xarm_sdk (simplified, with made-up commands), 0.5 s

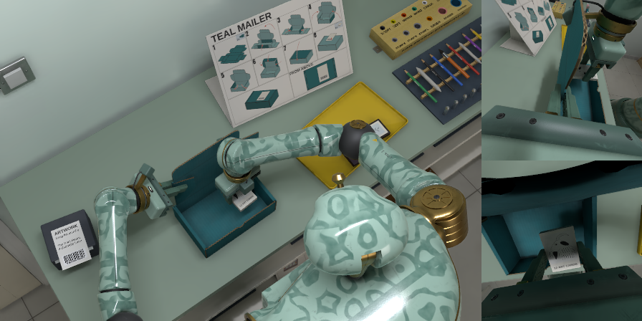R 447 -31 109, 0 -1 -100, 9 -100 1, 57. L 522 96 173, 1 -84 -55, -100 1 -4, 6. Base. Camera -100 333 1570, 38 -26 -89, -57 -82 -1
right.set_servo_cartesian([447.4, -30.6, 109.4, 179.3, 0.2, 5.2])
right.set_gripper_position(440)
left.set_servo_cartesian([522.1, 96.1, 172.8, -176.1, -56.7, -93.8])
left.set_gripper_position(48)
base.move(0.0, 0.0, 0.0)

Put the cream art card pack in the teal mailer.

right.set_servo_cartesian([447.6, 51.9, 73.9, 179.8, 0.1, 0.4])
right.set_gripper_position(430)
left.set_servo_cartesian([521.9, 97.2, 167.5, -176.7, -56.1, -93.4])
left.set_gripper_position(46)
base.move(0.0, 0.1, 0.0)
